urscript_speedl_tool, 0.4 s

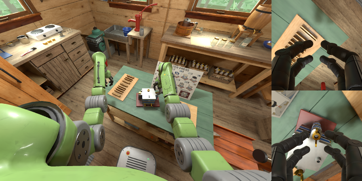R 200 664 490, 0 100 0, 39 0 -92, 30, tips 19 -23 147, 18 23 147, -18 24 147, -18 -23 147. L -241 616 531, 0 100 0, -97 0 -23, 14, tips 18 15 146, 18 -15 146, -18 -15 147, -18 15 147. Base. Camera 836, 0 80 60, 100 0 0

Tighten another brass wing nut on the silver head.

speedl(in_tool([0.002, -0.002, 0.045, -0.01, 0.00, 0.13]), a=5) # right
rq_move(231) # right
set_thumb([0.000, 0.017, -0.003]) # right
set_index([0.000, -0.019, -0.004]) # right
set_middle([0.000, -0.022, -0.004]) # right
set_ring([0.000, 0.019, -0.004]) # right
speedl(in_tool([0.000, 0.000, 0.000, 0.00, 0.00, 0.00]), a=5) # left
rq_move(226) # left
set_thumb([0.000, 0.000, 0.000]) # left
set_index([0.000, 0.000, 0.000]) # left
set_middle([0.000, 0.000, 0.000]) # left
set_ring([0.000, 0.000, 0.000]) # left
set_base([0.000, 0.000, 0.000])
